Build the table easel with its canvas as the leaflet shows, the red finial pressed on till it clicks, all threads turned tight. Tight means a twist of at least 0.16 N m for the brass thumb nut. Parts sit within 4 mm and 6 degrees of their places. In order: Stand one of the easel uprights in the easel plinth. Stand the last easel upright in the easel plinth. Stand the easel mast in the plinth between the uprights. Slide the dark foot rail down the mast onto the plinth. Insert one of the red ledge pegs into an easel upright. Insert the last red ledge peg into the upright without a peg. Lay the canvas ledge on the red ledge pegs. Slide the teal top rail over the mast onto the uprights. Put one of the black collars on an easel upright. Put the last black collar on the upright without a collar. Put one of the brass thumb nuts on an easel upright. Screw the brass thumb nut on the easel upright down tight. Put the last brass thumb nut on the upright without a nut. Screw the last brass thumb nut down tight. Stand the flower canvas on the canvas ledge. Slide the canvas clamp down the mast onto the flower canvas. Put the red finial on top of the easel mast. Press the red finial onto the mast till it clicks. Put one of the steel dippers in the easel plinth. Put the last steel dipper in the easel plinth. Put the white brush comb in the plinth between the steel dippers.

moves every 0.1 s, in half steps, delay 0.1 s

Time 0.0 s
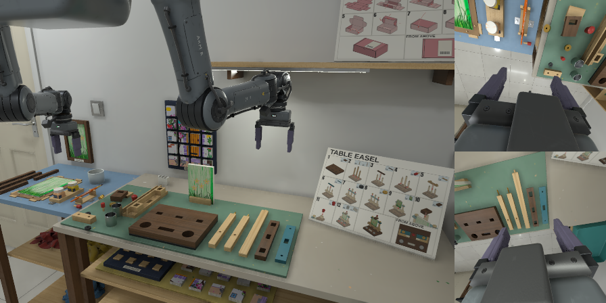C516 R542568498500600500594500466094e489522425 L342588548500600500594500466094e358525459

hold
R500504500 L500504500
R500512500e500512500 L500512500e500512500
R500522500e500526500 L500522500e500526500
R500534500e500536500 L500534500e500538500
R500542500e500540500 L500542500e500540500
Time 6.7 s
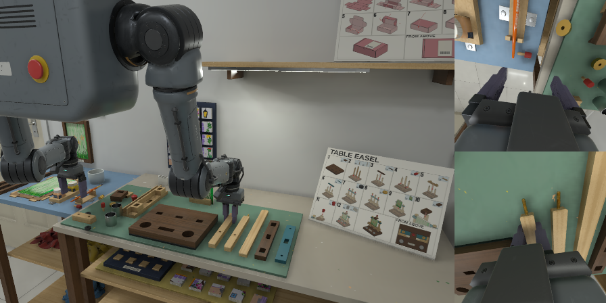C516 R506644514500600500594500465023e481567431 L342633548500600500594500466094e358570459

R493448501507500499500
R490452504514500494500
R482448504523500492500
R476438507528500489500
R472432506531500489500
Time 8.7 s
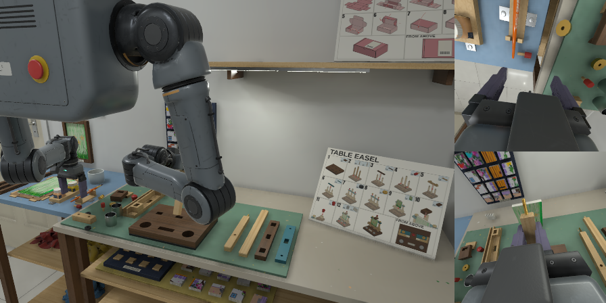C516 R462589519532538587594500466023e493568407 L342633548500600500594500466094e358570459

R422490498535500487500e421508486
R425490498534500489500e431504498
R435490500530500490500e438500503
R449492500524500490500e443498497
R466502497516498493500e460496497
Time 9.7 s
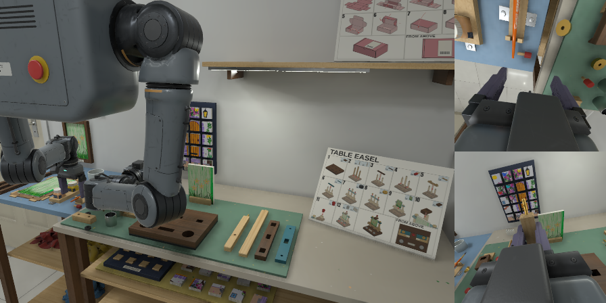C516 R439589519534500594594500466023e466570404 L342633548500600500594500466094e358570459

hold
hold
R500500500
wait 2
R500502500
R500506500
R500510500
R500512500
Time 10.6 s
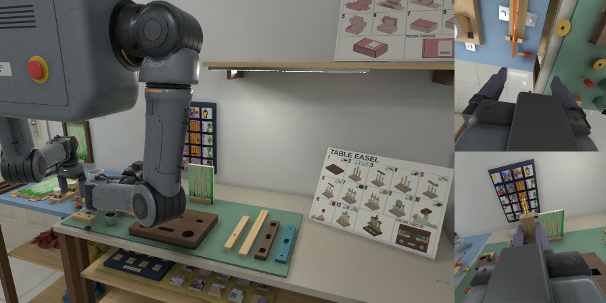C516 R439590519534500594594500466023e466570404 L342633548500600500594500466094e358570459

R500514500
R500514500
R500518500
R500522500
R500522500
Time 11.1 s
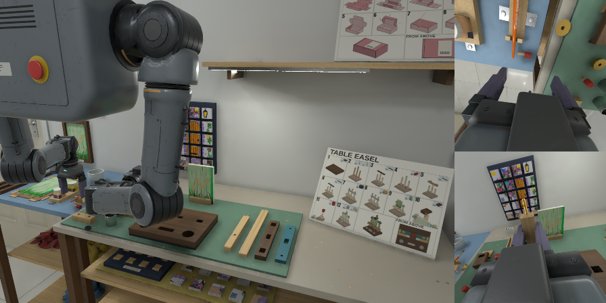C516 R439594519534500594594500466023e465570405 L342633548500600500594500466094e358570459

R500516500
R500510500
hold
hold
R500502500500500500514
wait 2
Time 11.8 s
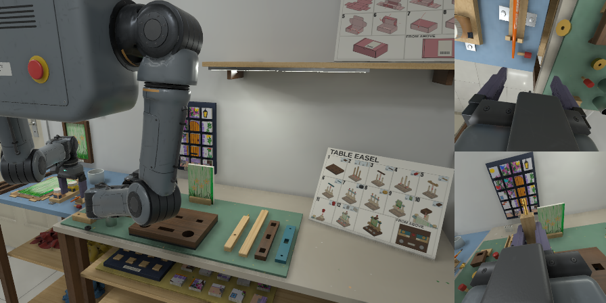C516 R439597519534500594594500466023e463569405 L342633548500600500594500466094e358570459

hold
hold
hold
hold
hold
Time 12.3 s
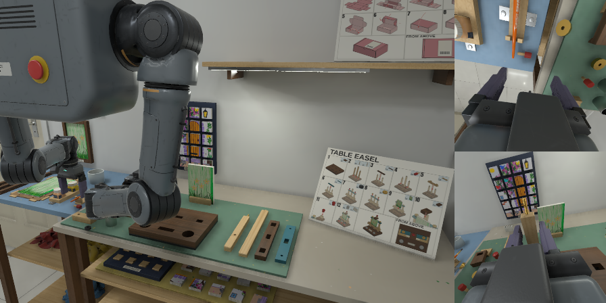C516 R439597519534500594594500466037e463569405 L342633548500600500594500466094e358570459

hold
R493500473
R489500449500500500509
R495502443496500501500
R510502451490500504500
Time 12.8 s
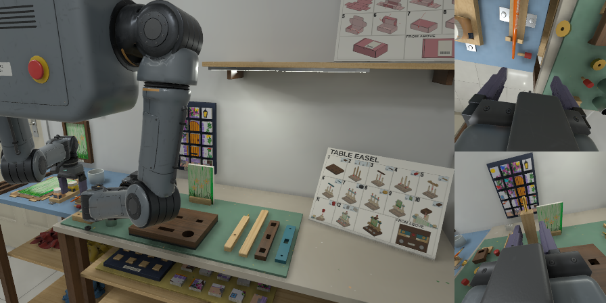C516 R437597513534500594594500466037e463569401 L342633548500600500594500466094e358570459

R533506453479500507500
R550510451470500510500
R562512449467500513500
R568514455467500513500
R564516471470500510500
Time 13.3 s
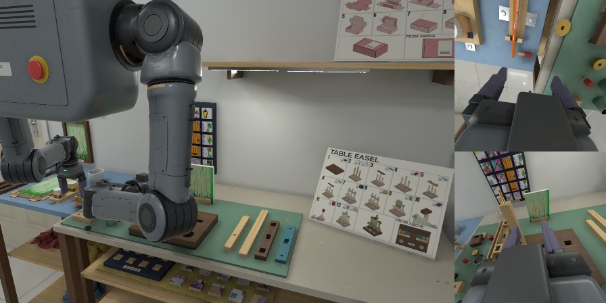C516 R447599499533523591594500466046e476568386 L342633548500600500594500466094e358570459

R557518486475500508500
R552522496473502510500
R551524503469500511500
R557530512466500511500
R565534520465500513500
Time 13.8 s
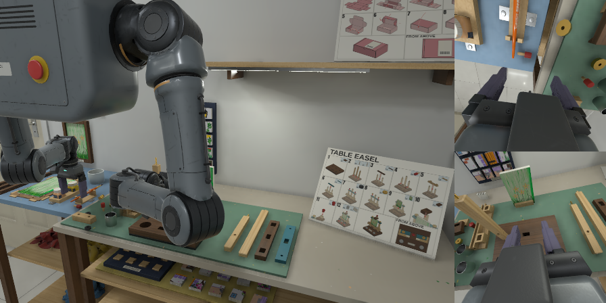C516 R463605495529551581594500466046e488565381 L342633548500600500594500466094e358570459

R569536522466500514500e554496529
R571536520465500513500
R569536519465500513500
R568534520465500513500
R571534520466500511500
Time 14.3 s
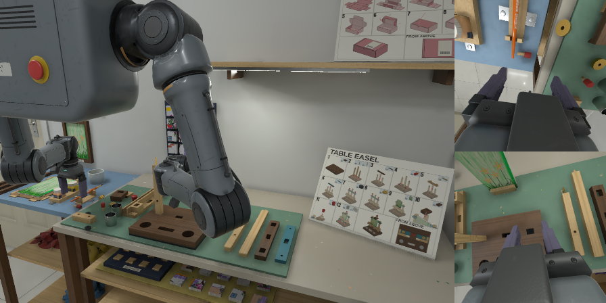C516 R482615501521578559594500466046e501564387 L342633548500600500594500466094e358570459

R571534517466500511500
R568536514465500513500
R568534514465498513500
R571532517465498513500
R569530519467500513500
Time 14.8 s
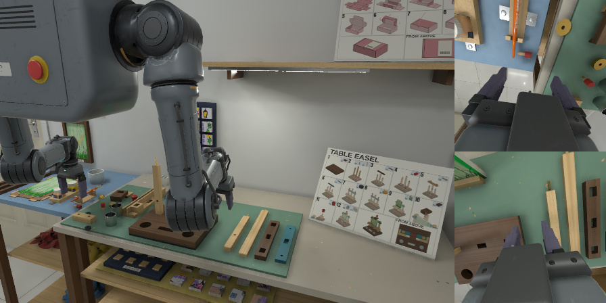C516 R502624505511595530594500465046e483570399 L342633548500600500594500466094e358570459

R562526517469500511500
R552522513473500510500
R540514509482500507500
R525508506489500503500
R514506503493500501500
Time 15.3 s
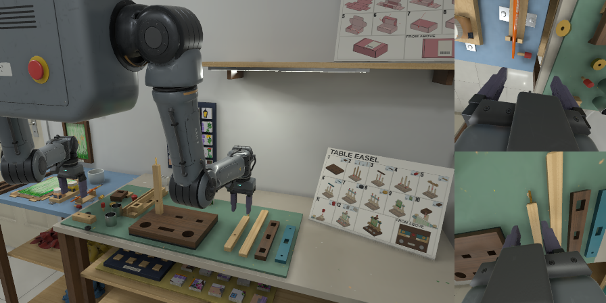C516 R517631509501600504594501466046e483568424 L342633548500600500594500466094e358570459

R507504501
R504500501497500500500
R503500500
hold
hold
